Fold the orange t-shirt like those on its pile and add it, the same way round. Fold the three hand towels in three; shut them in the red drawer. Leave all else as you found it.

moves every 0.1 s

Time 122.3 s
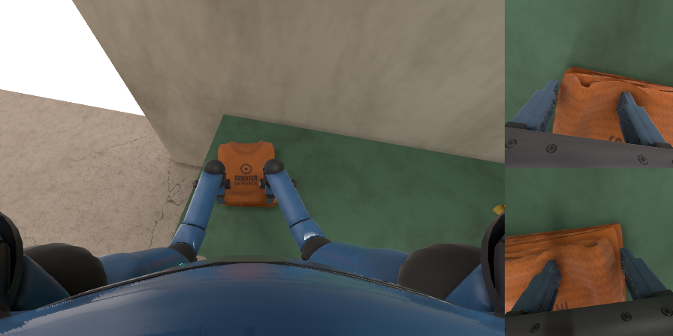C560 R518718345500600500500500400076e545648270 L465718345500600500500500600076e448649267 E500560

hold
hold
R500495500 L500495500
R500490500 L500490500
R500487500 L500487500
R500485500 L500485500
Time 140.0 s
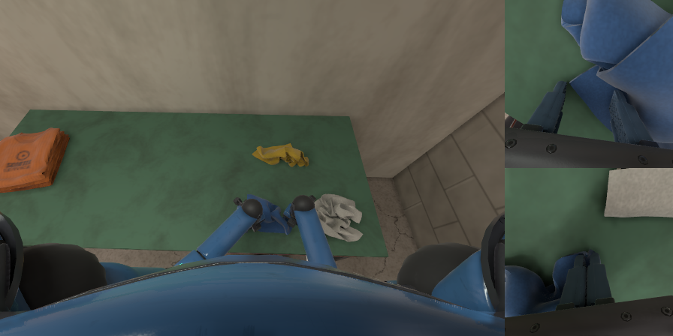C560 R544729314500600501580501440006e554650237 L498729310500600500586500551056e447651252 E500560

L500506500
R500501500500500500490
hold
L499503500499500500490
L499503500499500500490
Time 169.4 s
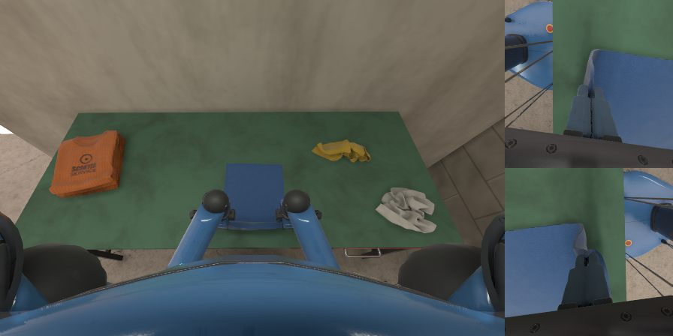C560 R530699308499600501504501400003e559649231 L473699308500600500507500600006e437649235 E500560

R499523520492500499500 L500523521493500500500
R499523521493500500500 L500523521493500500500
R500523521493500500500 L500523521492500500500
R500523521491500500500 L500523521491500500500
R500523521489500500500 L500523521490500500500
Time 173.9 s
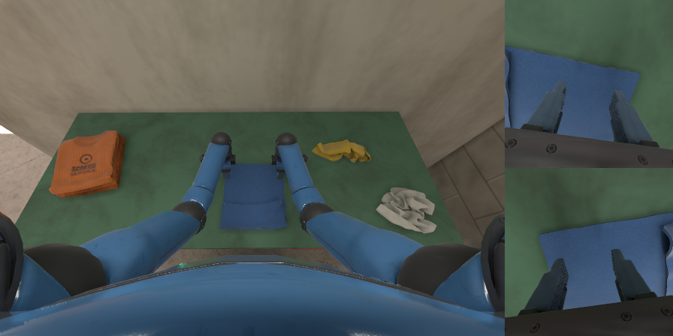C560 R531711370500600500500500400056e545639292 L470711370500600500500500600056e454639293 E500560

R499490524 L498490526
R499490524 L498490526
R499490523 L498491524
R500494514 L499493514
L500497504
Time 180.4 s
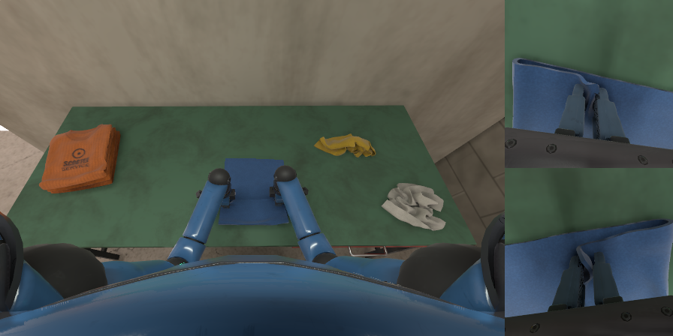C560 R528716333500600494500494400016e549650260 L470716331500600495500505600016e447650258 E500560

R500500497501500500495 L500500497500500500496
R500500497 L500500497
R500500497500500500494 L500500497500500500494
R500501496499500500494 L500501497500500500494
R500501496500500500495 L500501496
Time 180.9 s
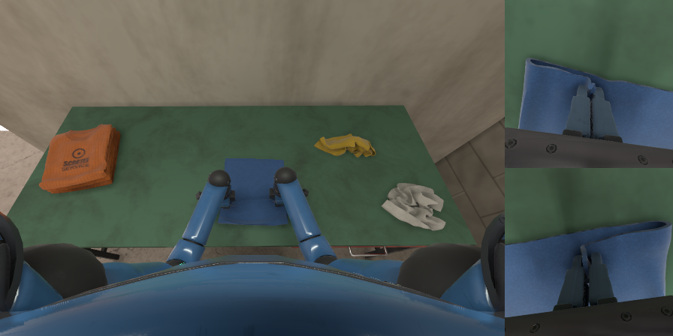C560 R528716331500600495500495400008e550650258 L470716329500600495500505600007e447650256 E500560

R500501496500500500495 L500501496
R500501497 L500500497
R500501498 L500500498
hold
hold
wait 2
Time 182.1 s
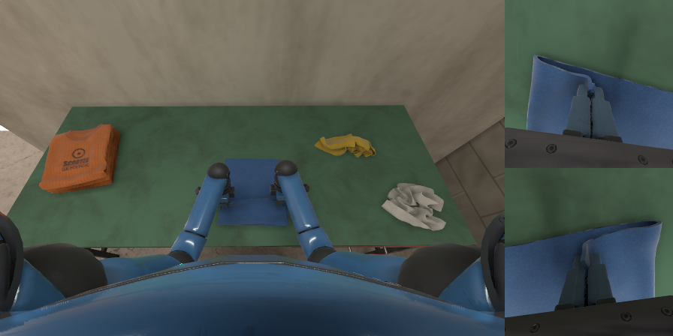C560 R528713331500599484500484401007e549649263 L470713329500599484500516599006e448650261 E500560

R502498505490500500500 L500498506490500500500
R502499508490500500500 L499499508490500500500
R502499510490500500500 L499500509490500500500
R503500511489500499500 L499500511489500500500
R503500512490500499500 L499500512489500500500
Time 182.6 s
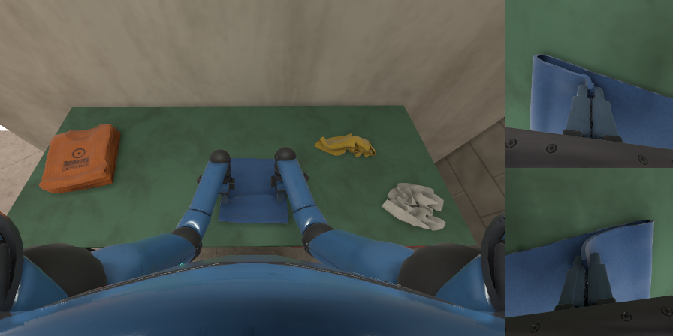C560 R530713336500593463500463407007e546645279 L470713334501593463500537593006e451646277 E500560

R503500514490500500500 L499500514490500500500
R503499514491500500500 L499499514491500500500
R503499509494500499500 L499499508494500501500
L499499502
hold
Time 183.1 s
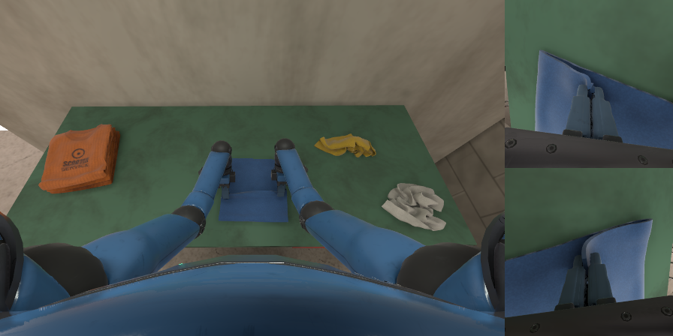C560 R531713340500588452500452412007e544639292 L470713338500588453499547588007e453640290 E500560

R501499498501500500500
hold
hold
hold
hold
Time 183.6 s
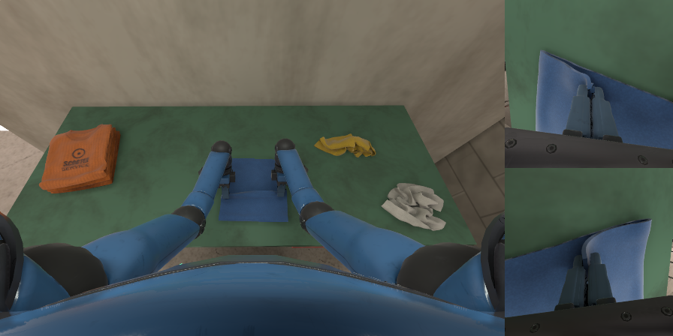C560 R531712341499588453500453412007e545639293 L470712339501588453499547588007e453640291 E500560

hold
hold
hold
hold
hold
hold
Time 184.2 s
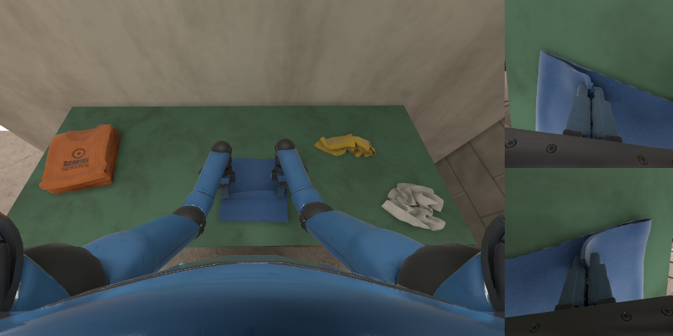C560 R531712341499588453500453412007e545639293 L470712339501588453499547588007e453640291 E500560

hold
hold
R500500499502500499500 L499500499502501500500
R499499500505500499510 L499499499504501500506
R500499500507499500505 L499499499506500501500
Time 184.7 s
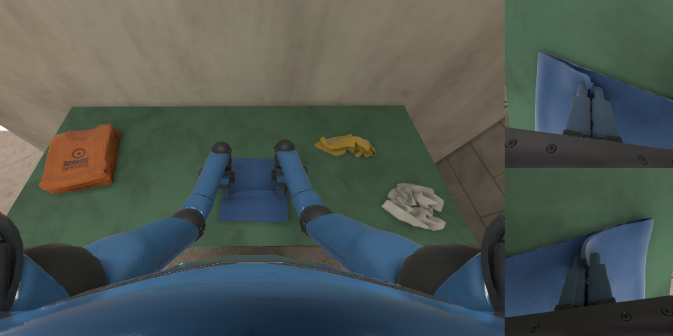C560 R530712341500590457500457410007e545640290 L470712339501590457500543590006e453641288 E500560

R501499501507499500517 L499499501508500501518
R501499502508500499500 L500499502508500500500
R500498503508500499521 L500498503508500500528
R499498504508500500500 L500498504508500500500
R499498506508500501515 L500497505507500500507
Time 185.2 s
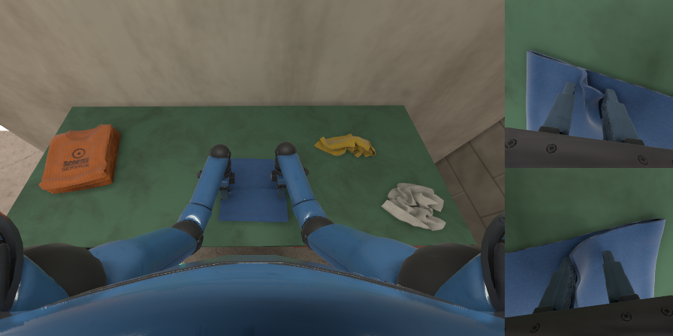C560 R530711343500595470500470405042e546644283 L470711340500596470500530596042e452645281 E500560

R500496508508500500500 L500496509507500500500
R501495510507500500506 L500495512508500500507
R502494515507500500500 L500494516508500500500
R502493518508500500507 L500493521508500500507
R502492521508500500500 L500492526508500500500
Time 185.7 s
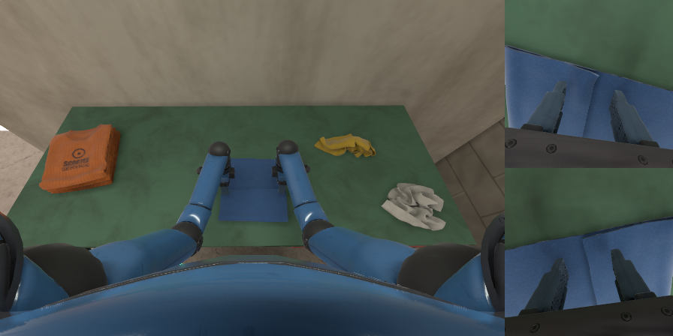C560 R531708350500599484500484401056e546645281 L470708350500599485500515599056e452645280 E500560

R502493524507500500500 L500492528507500500500
R503496531506500500500 L501495534506500500500
R503499536504500500500 L501499540504500501500
R502501537504500500500 L500502540504500501500
R502503534504500500500 L500503537504500500500
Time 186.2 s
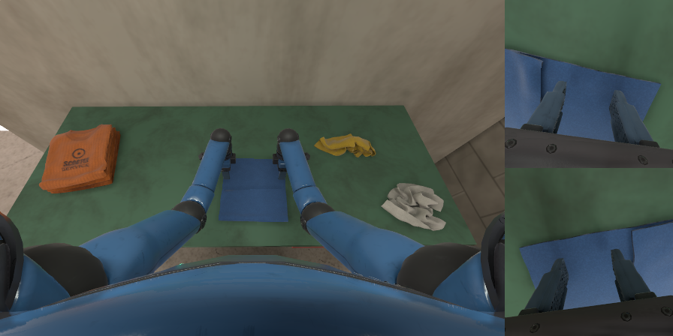C560 R532707368500600493500493400056e545639292 L470707369500600494500506600056e454639293 E500560

R502504529504500500500 L500504531504500500500
R501504525504500500500 L500503526504500500500
R501504519504500500500 L500504520504500500500
R500505514504500500500 L500505516504500500500
R500507509 L500508512
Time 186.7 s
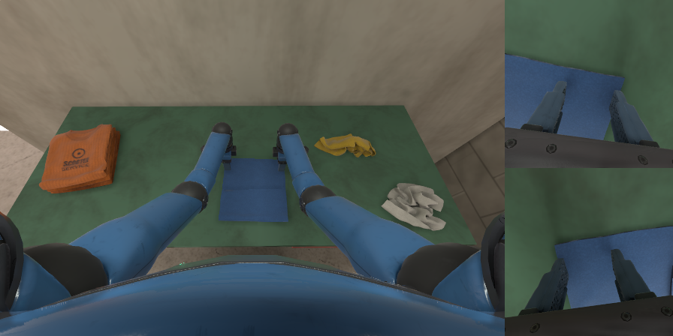C560 R533710380500600500500500400056e545633302 L470710381500600500500500600056e455631305 E500560

R500509507 L500509509
R500512505 L500511506
R500513503 L500513503
R500510501 L500510501
R500505500 L500505501
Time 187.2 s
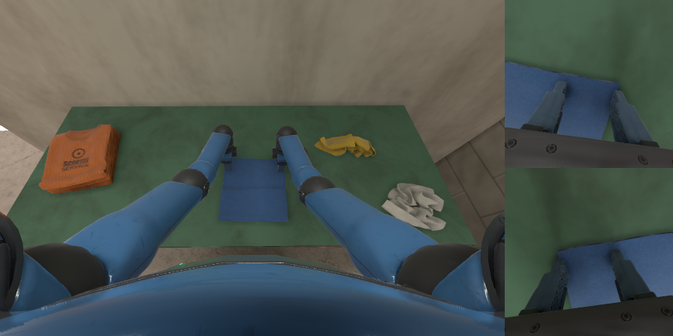C560 R533716381500600500500500400056e544629307 L470716384500600500500500600056e457625311 E500560

R500504500 L500504500
R500504500 L500503500
L500502499
R500503499500500500490 L500502499500500500490
R500503498500500500490 L501502499500500500490
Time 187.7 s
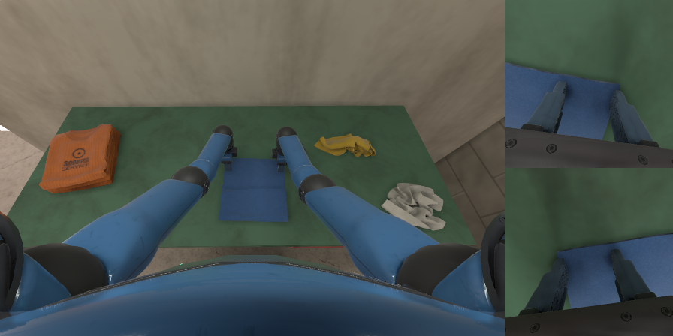C560 R533717382500600500500500400056e544628309 L470717384500600501500499600056e457624313 E500560

R500502497500500500490 L501502497500500500490
R500502495 L500502496
R500503495 L500502496500500500490
R500503495500500500490 L500502495499500500490
R500503495499500500490 L500502495499500500490
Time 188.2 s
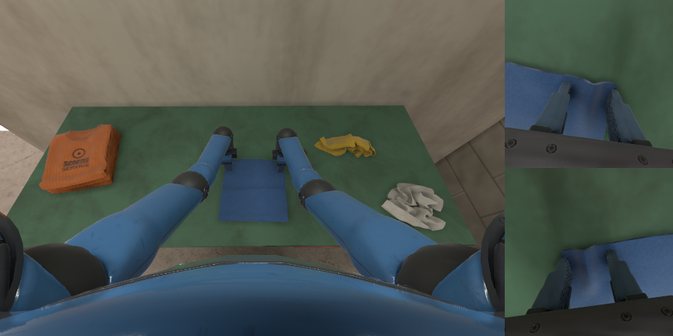C560 R533717381500600501500501400046e544630306 L470717383500600500500500600046e456626311 E500560

R500503495499500500490 L500502495500500500500
R500503494 L500502495
R500502494 L500502496500500500490
R500502495500500500490 L500502496500500500490
R500503495500500500490 L500502496500500500490
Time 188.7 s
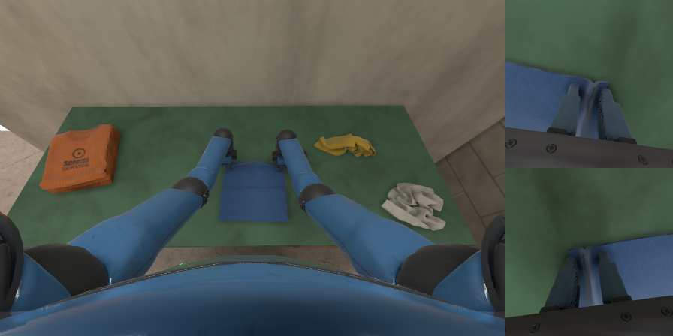C560 R533717378500600501500501400026e544632304 L470717381500600501500499600020e456629308 E500560

R500503496500500500490 L500502496499500500490
R500503495499500500490 L500502496499500500491
R500503495499500500491 L500502495500500500492
R500503495499500500492 L500502495500500500495
R500502495500500500495 L500502496
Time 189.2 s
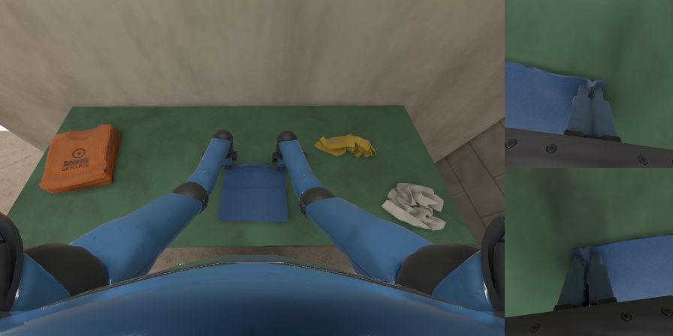C560 R533717377500600500500500400005e545634302 L471717379500600501500499600005e456631305 E500560

hold
R500503497 L499502497
hold
hold
R500502497499500500490
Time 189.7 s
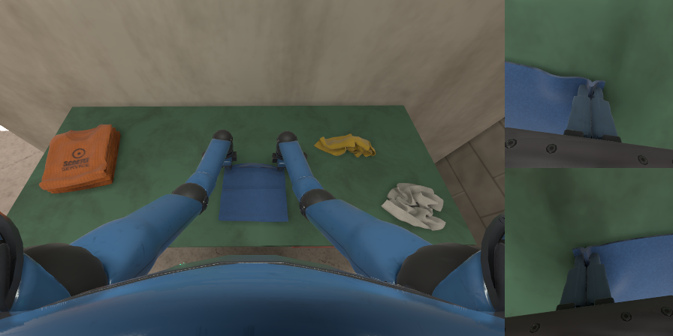C560 R533717376500600501500501400005e545634301 L470717379500600501500499600005e455632304 E500560

hold
R500503498
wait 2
R500498498501500500500 L500498498501500500500
R500493497503500500500 L500493497503500500500
R500490496504500500500 L500489496505500500500
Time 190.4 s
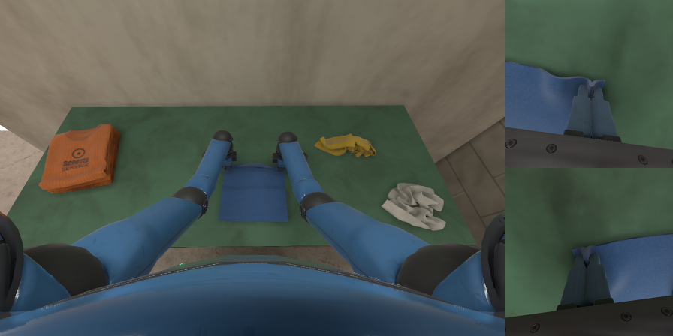C560 R533716375500600503500503400005e545636297 L470716377500600503500497600005e455634301 E500560

R500487495505500500500 L500487494505500500500
R500486493506500500500 L500486492506500500500
R500486490507500500500 L500485490507500500500
R500485488508500500500 L500485488508500500500
R500485486508500500500 L500485485508500500500
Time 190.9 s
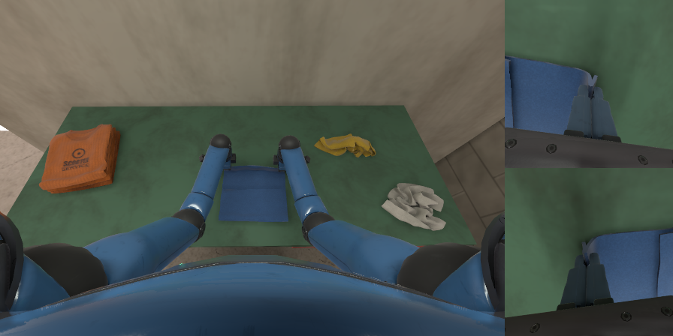C560 R533709372500599513500513401005e546643284 L470709374500599513500487599005e453642287 E500560

R500487484508500500500 L500486483507500500500
R500489483508500500500 L499487482507500500500
R500491483507500500500 L499490482508500500500
R500493483507500500500 L500493482508500500500
R500494483508500500500 L500494482508500500500
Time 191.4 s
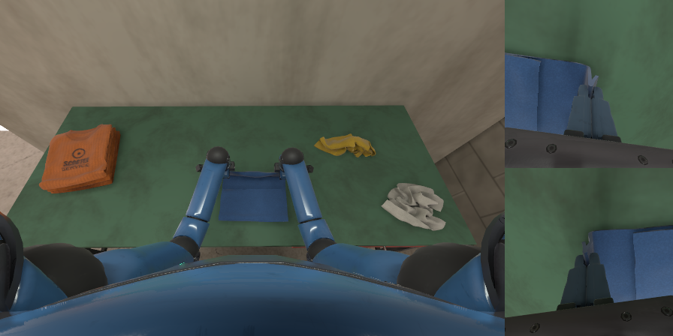C560 R533702362500596528500528404004e549649267 L470702364500596529500471596005e450648269 E500560

R500495482508500500500 L500495481508500500500
R499497482508500500500 L500496480508500500500
R499498482508500500500 L500498480507500500500
R500500482507500500500 L500500481507500500500
R500502483507500500500 L500503482507500500500
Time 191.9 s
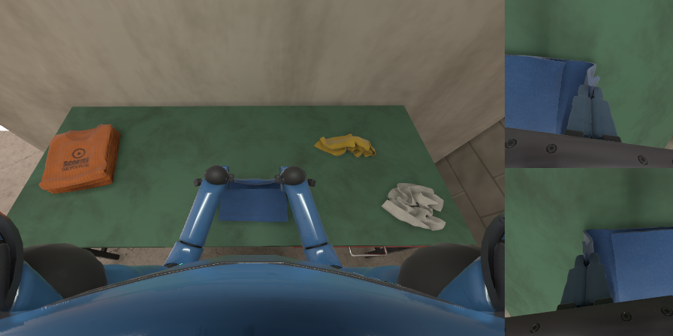C560 R533701352500591542500542409004e552651250 L470700353500591542500458591005e446651252 E500560

R500505484507500500500 L500505482506500500500
R500506483506500500500 L500507482506500500500
R500507483506500500500 L500508482506500500500
R499507484506500500500 L500508482506500500500
R499508485506500500500 L500509483506500500500
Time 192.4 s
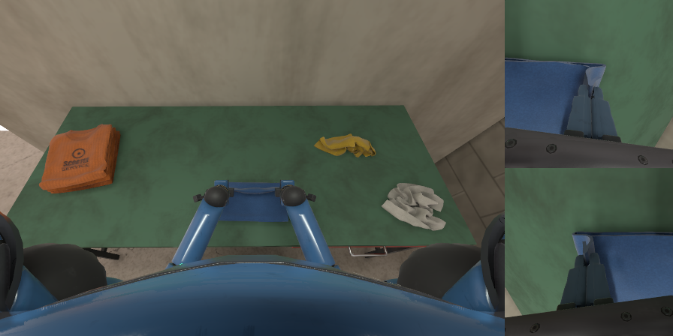C560 R532704343500586552500552414004e556650237 L470704343500585552500448585005e440650238 E500560

R500508485506500500500 L500510485505500500500
R500509485505500500500 L499510486505500500500
R500510486505500500500 L500510486505500500500
R500511487505500500500 L500511486505500500500
R500511488504499500500 L500511488504500500500
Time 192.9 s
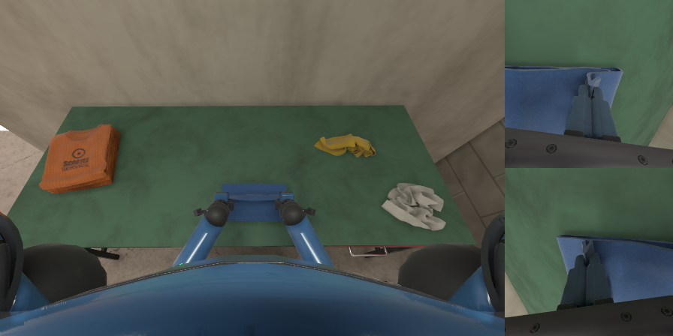C560 R532709335500580560500560420004e561648227 L470709335500580560500440580005e435648229 E500560

R500507492 L500507492
R500502497501500500500 L500502498501500500500
hold
hold
R500501496497500500500 L500501496497500500500
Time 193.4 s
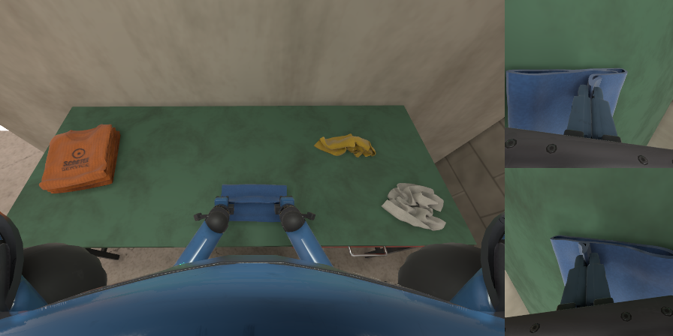C560 R532711333500579561500561421004e562647225 L470711333500579562500438579005e433647228 E500560

R500501492494500500500 L500501492494500500500
R500500493494500500500 L500501492494500500500
R500501495493500500500 L500501494493500500500
R500501496489500500500 L500500496489500500500
R500500498486500500500 L500500498486500500500
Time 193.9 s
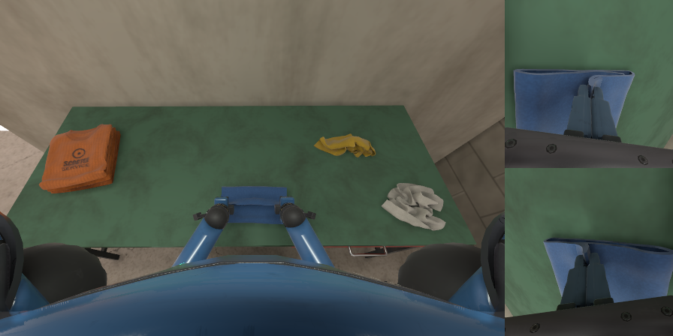C560 R532712330500587550500550413004e561648228 L470712330500587550500450587005e435648230 E500560

R500500500485500500500 L500500500485500500500
R500500500484500500500 L500500500484500500500
R500500499484500500500 L500500499484500500500
R500499499484500500514 L500499499485500500514
R500499498487500500500 L500499498488500500500
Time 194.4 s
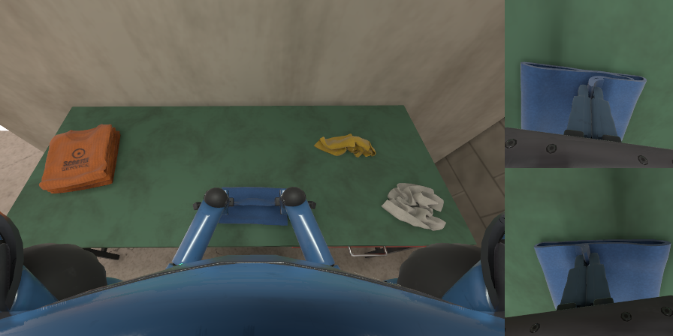C560 R532712330499597526500526403004e555650239 L470712330500596527500473596005e441650241 E500560

R500499497491500499534 L500499498491500500533
R500499497493500499500 L500499497492500500500
R500498497493500500538 L500499496492500500540
R500499496493500500500 L500499496493500500537
R500499495493500500528 L500498496494500500540
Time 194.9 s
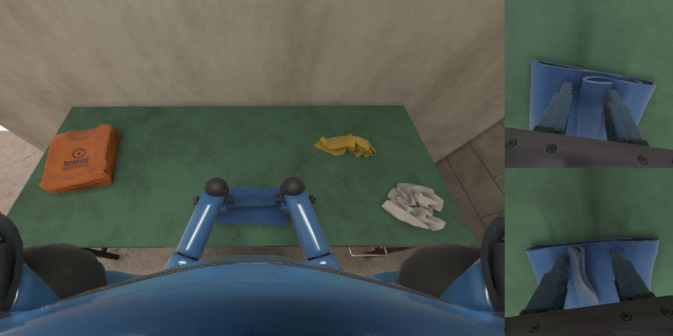C560 R532711328500600509501509400057e553651246 L470711328500600509500491600049e444651247 E500560

R500499495493500500500 L500499495493500500527
R500499495494500500500 L500499495493500500500
R500499497496500500500 L500499497
hold
hold
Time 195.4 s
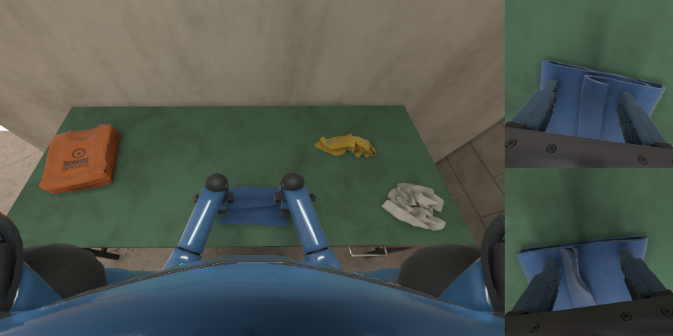C560 R532711326500600500501500400076e552651249 L470711326500600500500500600076e445651250 E500560

hold
R498500506496500500500 L500500504496500500500
R497500512492500500500 L500501508492500500500
R497501513491500500500 L500501509490500500500
R498502508491500500500 L499501506490500500500
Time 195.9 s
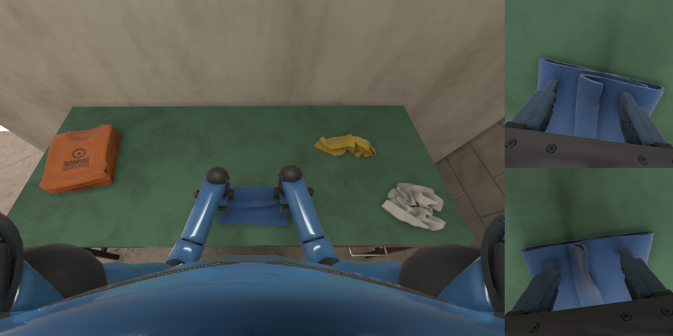C560 R531711330500600491501491400076e550650258 L470711329500600491500509600076e447650257 E500560

R499503502491500500500 L500503502491500500500
R500503498492500500500 L500504498492500500500
R500502495495500500500 L500502496495500500500
R500500493 L500500494
R500500491 L500500491
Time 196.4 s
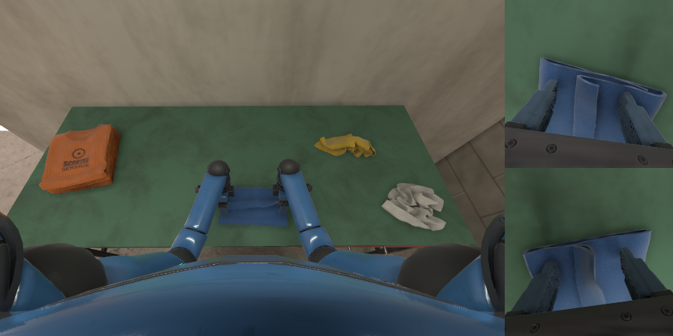C560 R531712329500598479501479402076e549649263 L470712328500598479500521598076e448650263 E500560

R500500488 L500500489
R500500486 L500500488
R500500485 L500500486
R500500484 L501500485
R500500484 L500500483
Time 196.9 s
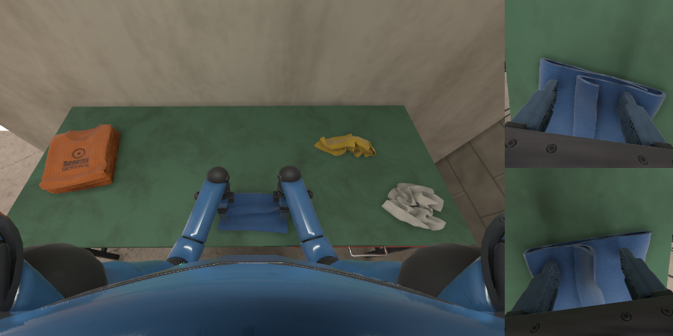C560 R531712322500598479501479402076e551650256 L470712321500598480500520598076e447650256 E500560

R500500484 L500500483
R500500483 L500500484
R500499481 L500499483
R500497480 L500497482
R500495481 L501496482
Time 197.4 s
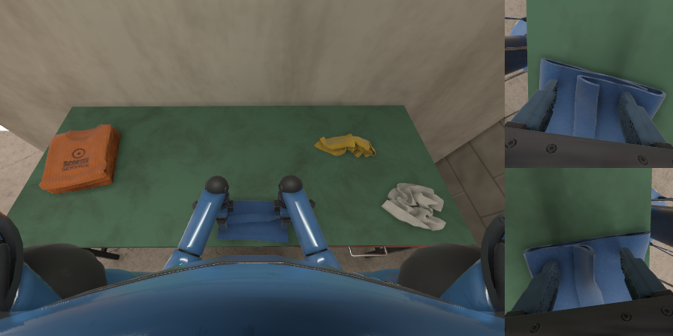C560 R531712313500598479501479402076e553651247 L470712313500598480500520598076e444651248 E500560

R500494484500500500500 L501494484
R500492487504500500500 L500491487504500500500
R500489490507500500500 L500489491507500500500
R500485492509500500500 L500486492509500500500
R501482494509500500500 L500482494509500500500
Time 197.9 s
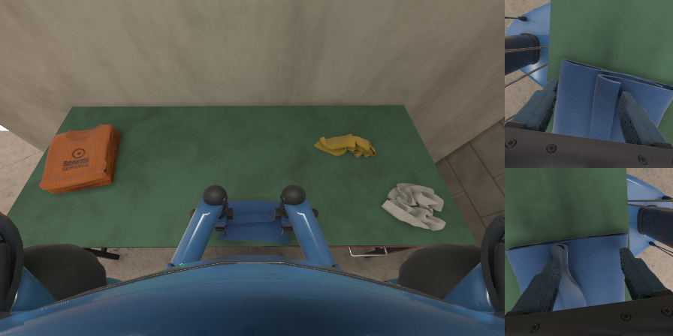C560 R531706305500599489501489401076e557650236 L470706305500599489500511599076e440650238 E500560

R500479496509500500500 L500479495509500500500
R500479497508500500500 L500479497508500500500
R500487499505500500500 L500486499505500500500
R500496500
hold
